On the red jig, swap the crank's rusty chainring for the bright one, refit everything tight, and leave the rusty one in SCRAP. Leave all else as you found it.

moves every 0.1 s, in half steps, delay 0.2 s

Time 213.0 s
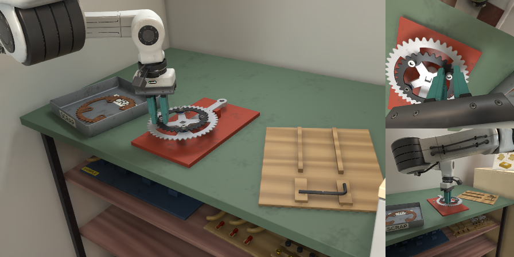C529 R470624493500600500401500511017e388555491

R515500550
R496500545
R478500517
R477498478
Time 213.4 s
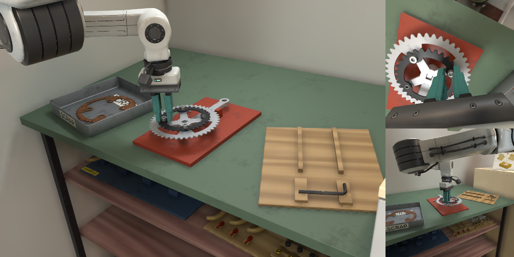C529 R473624497499600500401499511018e391556493

R483498451e485498490
R504498455e505502503
R522500481e523504514
R525500522e526498517
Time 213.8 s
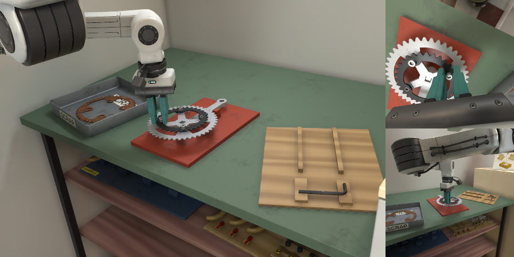C529 R470624493500600500401500511017e388556491

R517500549
R496500545
R478500517
R477500478
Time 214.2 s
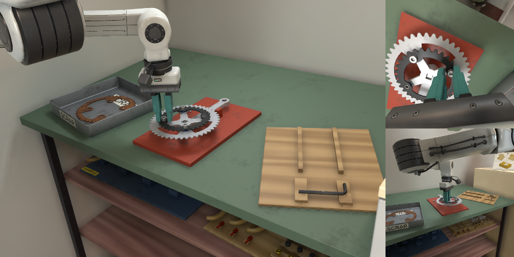C529 R473624497499600500401499511018e391555493

R483498451
R503498453
R521500479
R523500522
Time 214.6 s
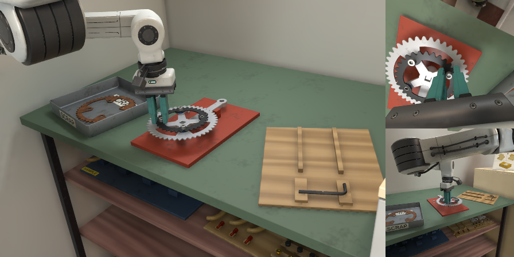C529 R470624493500600501401500511018e388556491

R517500549
R498500544e496490501
R478500519
R476500490
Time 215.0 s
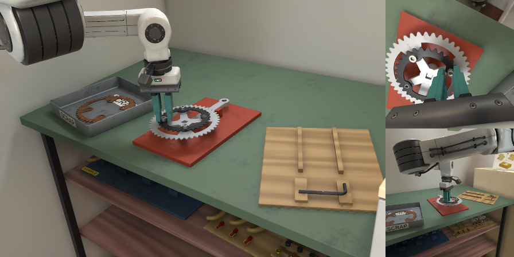C529 R473624497499600500401499511018e391556493

R484498475
R498498478
R506500486
R508500493
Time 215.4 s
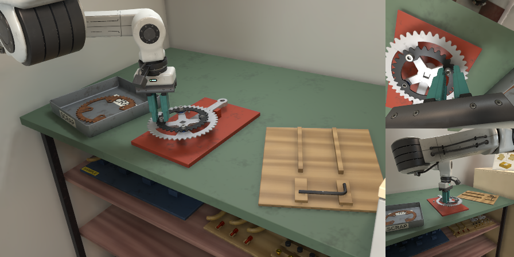C529 R470624496501600500401501511018e388555491

hold
hold
hold
R501480502500506500503
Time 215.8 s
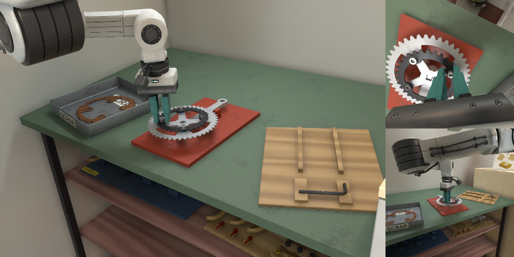C529 R471624495500600500401500511017e389556492

R505466509500510500500
R518472539500518500500
R531490570500526500500
R540498586500532500500e546484530
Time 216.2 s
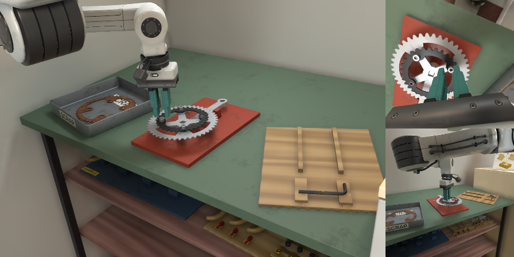C529 R472621496500600500401500515017e390554493

R541500590500534500500e553484530
R542498592502534499500e554488528
R540502588502534499500e555494525
R532522568500532500500
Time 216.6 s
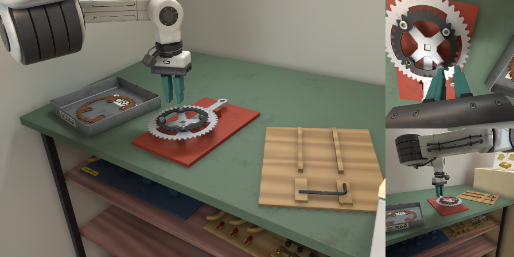C529 R481619515500600500408500539020e399551498

R521542544500528500500
R508548521502522499500
R502542506502516499500
R499524498502510499500
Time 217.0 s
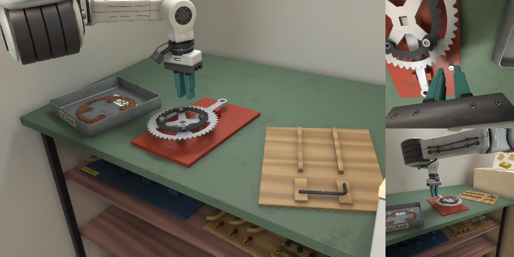C529 R487625528499600499419500558020e409552502

R499508498
hold
R500500500
hold
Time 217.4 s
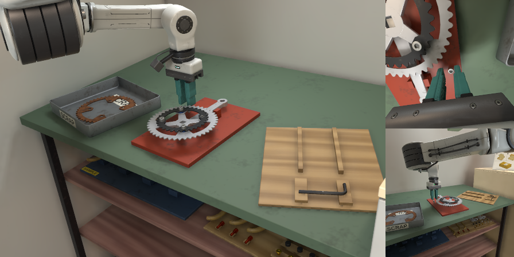C529 R487629528500600500422500563020e410555502

R501506502
R502516506
R504524505
R503522503
R501514502
R500506500
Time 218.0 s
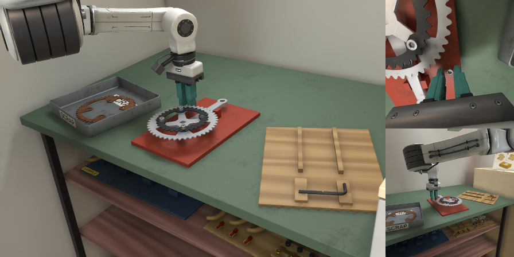C529 R487633529500600500422499563020e411557502

hold
hold
R500500500499500498480
hold
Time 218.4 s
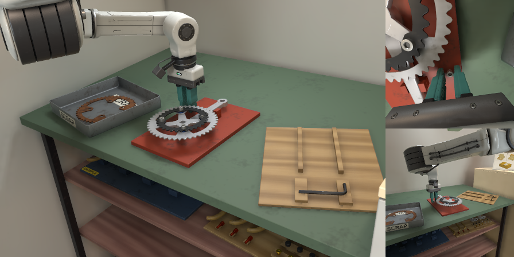C529 R487635529500600500422499563020e411558502

hold
R500498500
hold
hold
hold
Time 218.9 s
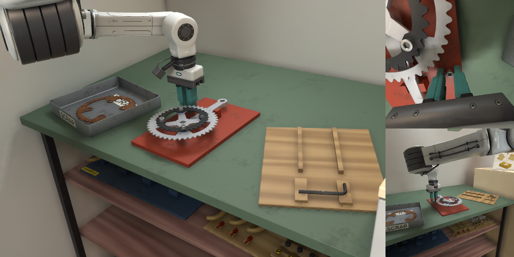C529 R487635529500600500422500563020e411559502

hold
hold
hold
hold
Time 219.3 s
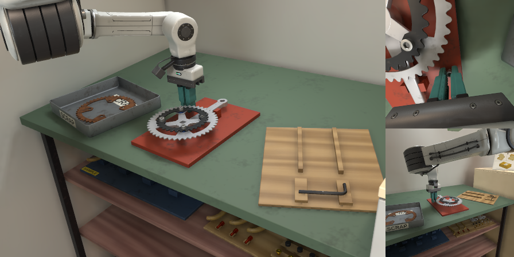C529 R487635529500600500422500563011e411559502

hold
R500484500500496500500e501486504
R500470500500490500500e497476505
R500462500500480500500
R500460500500470500500
R499456498498464501500
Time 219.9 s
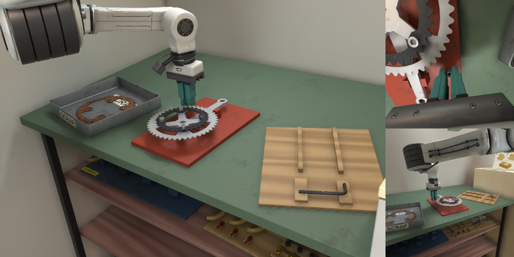C529 R487631529500600500419500559011e411556502

R499454498499462502500
R501458496501460502500
R505466488500460500500
R507478475500460500500
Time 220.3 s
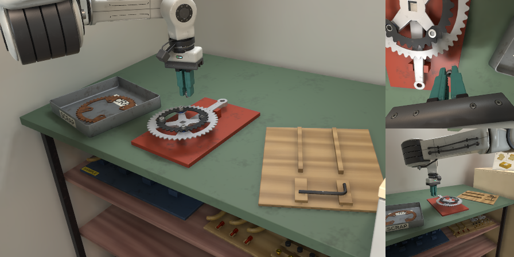C529 R487622529500600500407500536011e410552503

R512490463500462500500e502496501
R514498456500462500500e504502501
R514500456500460500500e502506499
R514500456500460500500e506510500
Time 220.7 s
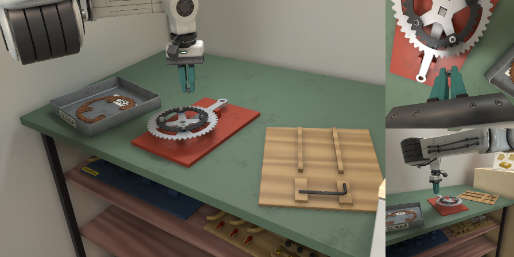C529 R489618524500600500401500511011e409551503

R514500456498462501500e504508501
R514500454498462501500
R514498454500460500500
R514498456500460500500
